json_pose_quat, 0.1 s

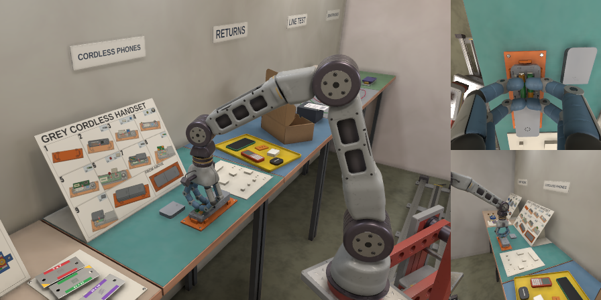R 645 -343 839, 0 0 -100, 45 -89 0, 1, tips 18 -10 130, 18 7 130, -18 7 131, -18 -8 131. Base. Camera 1078 524 1467, -46 -79 -41, -87 50 2
{"arm": {"position": [0.645, -0.343, 0.839], "rotation": [0.001, 0.973, 0.229, 0.000], "gripper": 0.001, "thumb": [0.018, -0.010, 0.130], "index": [0.018, 0.007, 0.130], "middle": [-0.018, 0.007, 0.131], "ring": [-0.018, -0.008, 0.131]}, "base": [0.000, 0.000, 0.000]}

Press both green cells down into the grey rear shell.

{"arm": {"position": [0.645, -0.343, 0.833], "gripper": 0.000, "thumb": [0.018, -0.006, 0.130], "index": [0.018, 0.004, 0.130], "middle": [-0.018, 0.004, 0.131], "ring": [-0.018, -0.004, 0.131]}}
